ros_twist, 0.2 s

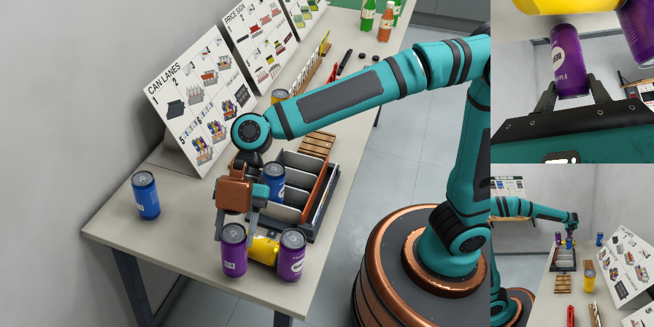R 732 289 136, 17 72 -67, -97 22 0, 57. Camera 695 858 861, 2 -74 -67, -100 -2 -1

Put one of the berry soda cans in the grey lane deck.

twist: {linear: {x: -0.009, y: -0.018, z: 0.232}, angular: {x: 0.03, y: 0.00, z: -0.43}}
gripper: {position: 0.047}
